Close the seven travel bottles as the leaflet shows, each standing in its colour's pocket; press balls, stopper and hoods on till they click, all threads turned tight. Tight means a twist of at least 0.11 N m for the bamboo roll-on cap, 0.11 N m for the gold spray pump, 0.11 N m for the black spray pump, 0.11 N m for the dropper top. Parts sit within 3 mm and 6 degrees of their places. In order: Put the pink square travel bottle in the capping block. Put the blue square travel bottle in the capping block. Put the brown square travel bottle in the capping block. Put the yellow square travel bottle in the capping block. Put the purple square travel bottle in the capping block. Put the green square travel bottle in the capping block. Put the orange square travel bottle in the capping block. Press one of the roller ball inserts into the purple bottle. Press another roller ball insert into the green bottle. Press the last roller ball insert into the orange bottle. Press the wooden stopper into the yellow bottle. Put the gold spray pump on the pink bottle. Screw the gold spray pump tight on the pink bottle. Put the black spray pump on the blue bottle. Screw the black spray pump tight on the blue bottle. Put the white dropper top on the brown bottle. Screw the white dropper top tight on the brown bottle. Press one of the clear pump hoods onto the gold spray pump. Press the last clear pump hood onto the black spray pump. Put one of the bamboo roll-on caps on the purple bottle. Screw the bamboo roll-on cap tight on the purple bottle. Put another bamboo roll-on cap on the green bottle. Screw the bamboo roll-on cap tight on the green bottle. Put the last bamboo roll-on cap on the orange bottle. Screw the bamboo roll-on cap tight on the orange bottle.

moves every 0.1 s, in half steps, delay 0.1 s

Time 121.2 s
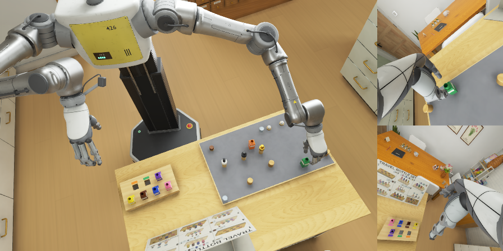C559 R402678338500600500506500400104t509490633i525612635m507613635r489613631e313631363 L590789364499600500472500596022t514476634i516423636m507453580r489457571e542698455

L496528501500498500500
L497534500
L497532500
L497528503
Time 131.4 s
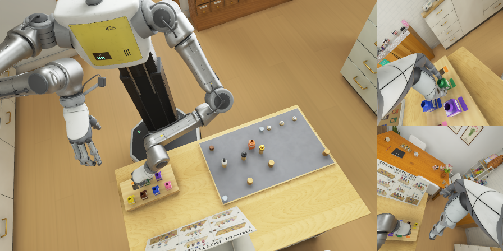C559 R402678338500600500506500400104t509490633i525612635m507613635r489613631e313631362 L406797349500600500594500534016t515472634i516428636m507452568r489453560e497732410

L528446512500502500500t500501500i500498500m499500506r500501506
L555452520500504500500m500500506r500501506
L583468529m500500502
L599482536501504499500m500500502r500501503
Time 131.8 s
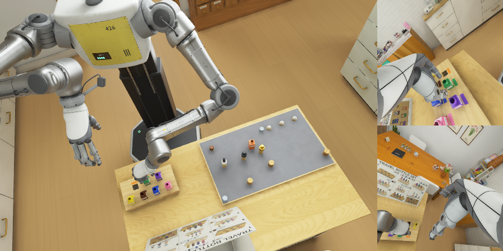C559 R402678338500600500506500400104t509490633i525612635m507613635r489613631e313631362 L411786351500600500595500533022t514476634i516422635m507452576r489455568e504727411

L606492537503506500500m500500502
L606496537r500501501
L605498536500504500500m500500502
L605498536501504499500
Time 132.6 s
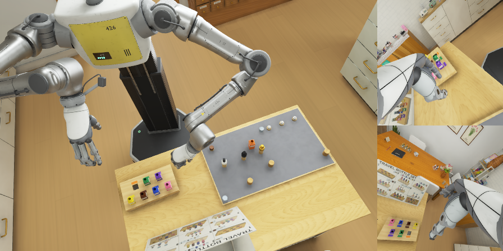C559 R402678338500600500506500400104t509490633i525612635m507613635r489613631e313631362 L455784365500600500596500527022t514476634i516423636m507453580r489457571e534704431

L604498537503506500500
L604498537
L605496536501504499500
L604496534501504499500
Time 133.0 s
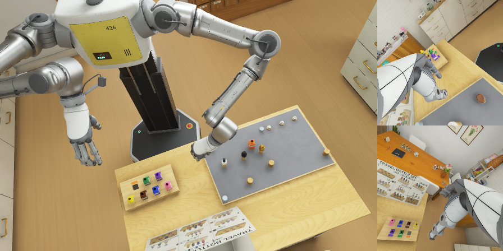C559 R402678338500600500506500400104t509490633i525612635m507613635r489613631e313631362 L477784372499600500597501523021t514476634i516423636m507453580r489457571e542690440

L604498537501506499500
L604498537
L604496537500504500500
L604498537500506500500
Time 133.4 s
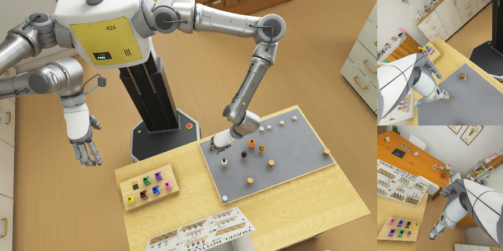C559 R402678338500600500506500400104t509490633i525612635m507613635r489613631e313631362 L499783379500600500598500520021t514476634i516423636m507453580r489457571e546681449

L604500537501506499500
L598502534501504499500
L587506531501504499500
L569514526
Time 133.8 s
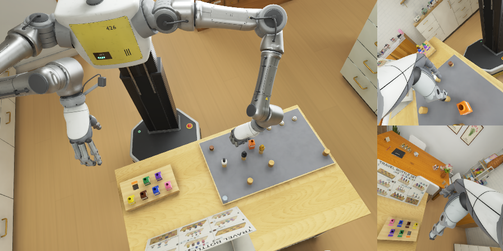C559 R402678338500600500506500400104t509490633i525612635m507613635r489613631e313631362 L520783386499600500599501517021t514476634i516423636m507453580r489457571e547678455

L550520519501502499500
L532522514
L515518508
L503510503
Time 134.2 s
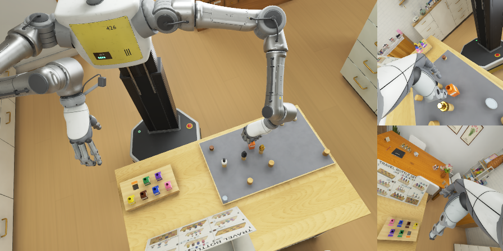C559 R402678338500600500506500400104t509490633i525612635m507613635r489613631e313631362 L532787390499600500599501516021t514476634i516423636m507453580r489457571e547681456

L499502501
hold
hold
hold
hold
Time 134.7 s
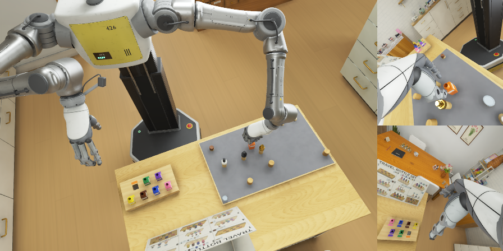C559 R402678338500600500506500400104t509490633i525612635m507613635r489613631e313631362 L533789391500600500599500516021t514476634i516423636m507453580r489457571e546682456

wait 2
L496506501500502500500
L496516501
L496528501500502500500e493526484
L499536501
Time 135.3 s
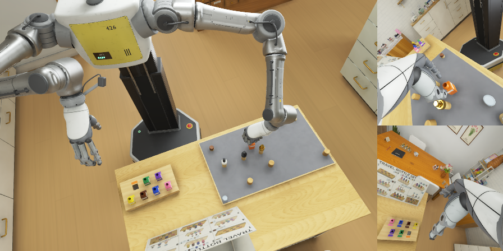C559 R402678338500600500506500400104t509490633i525612635m507613635r489613631e313631363 L533792391500600500599500515021t514476634i516423636m507453580r489457571e546684455

L499534501
L497528503
L497518503
L497510503
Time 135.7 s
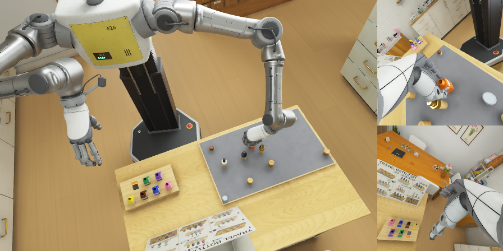C559 R402678338500600500506500400104t509490633i525612635m507613635r489613631e313631363 L533799390499600501599501514021t514476634i516423636m507453580r489457571e545689453

hold
L499500501
hold
hold
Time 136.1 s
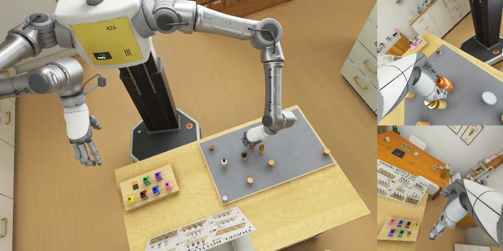C559 R402678338500600500506500400104t509490633i525612635m507613635r489613631e313631363 L533800390500600500599500514021t514476634i516423636m507453580r489457571e544691453

hold
Lt500498500i500504500
L498498504t501496501i500505500
Li500506500
Lt501496500i500506500
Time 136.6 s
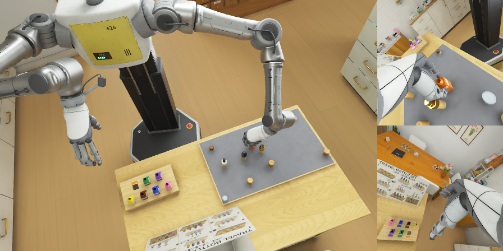C559 R402678338500600500506500400104t509490633i525612635m507613635r489613631e313631363 L533800391500600500599500514017t515473634i516426636m507453580r489457571e544691453

L499498501t501494500i500506500
Li500506500
Lt500498499i500504499
Lt500494498i501509497m500500498r500500499
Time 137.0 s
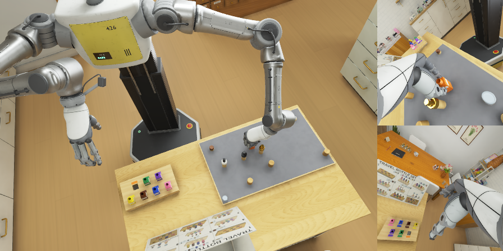C559 R402678338500600500506500400104t509490633i525612635m507613635r489613631e313631363 L533800391500600500599500514011t515469635i516430636m507453580r489457571e544691453

Lt501488496i502514495m500500496r500500497
Lt501485496i502514496r500500497
L497492503t501484496m500500497r500500497
L497482503t501485496m500500497r500500497
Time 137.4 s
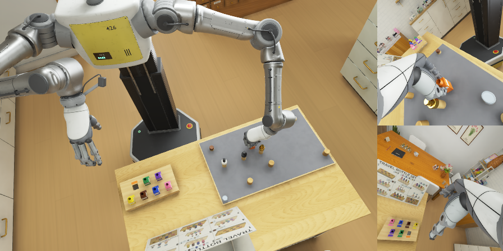C559 R402678338500600500506500400104t509490633i525612635m507613635r489613631e313631363 L533800391500600500599500514011t515470634i516433635m507453576r489457568e544691453

L499466501t501485496m500500497r500500497
L499452501t501485496i502514495m500500497r500500497
L499434501t501485496m500500497r500499497
L499418501t501485496m500500497r500499497
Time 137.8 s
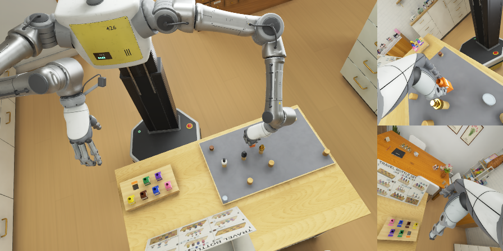C559 R402678338500600500506500400104t509490633i525612635m507613635r489613631e313631363 L533793391500600500599500514010t515469634i516432635m507453573r489457564e545686454

L499402501t501485496m500500497e513424507
L497390500t501485496i502514496m500499497r500499498e510414507
L486388491t501485496e505420506
Re501500499 L472396479t501485496r500498499e501434499
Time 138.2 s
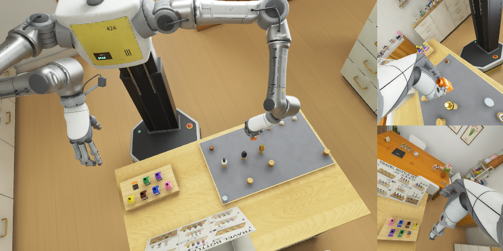C559 R402678338500600500506500400104t509490633i525612635m507613635r489613631e313631363 L533773390500600500599500514011t515469634i516432635m507452569r489455561e548670457

L449420460500496500500t501485496
L428446444500494500500t501485496
L413470437500492503500t501485496
L407488436500488503500t501485496
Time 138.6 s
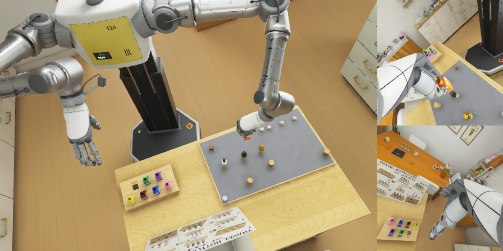C559 R402678338500600500505500400104t509490633i525612635m507613635r489613631e313631363 L521758381501600500599499517011t515469634i516432635m507452568r489454561e548660456

L404498439499486501500t501485496
L401500442499484501500t501485496
L397500446499482501500t501485496
L394502449499478499500t501485496
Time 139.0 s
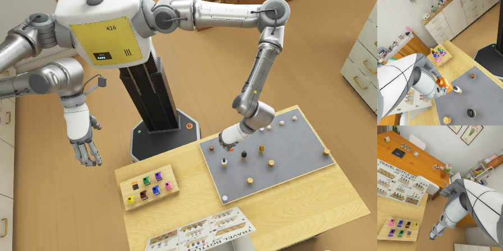C559 R402678338500600500506500400104t509490633i525612635m507613635r489613631e313631363 L502758368500600501596500527011t515469634i516432635m507452568r489454561e547668448

L395502453499476499500t501485496
L394502454497476500500t501485496
L392504459497474500500t501485496
L391504463496470501500t501485496
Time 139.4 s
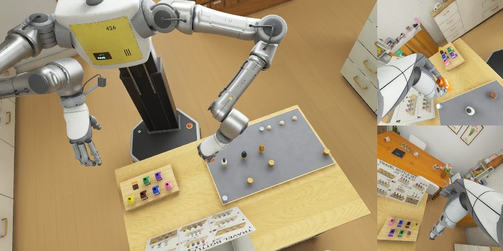C559 R402678338500600500505500400104t509490633i525612635m507613635r489613631e313631363 L481759358500600501591499542011t515469634i516432635m507452568r489454561e545678439

L388502465496468501500t501485496
L389502470497466500500t500485496
L386504473497464500500t500485496
L388504477499462501500t500485496
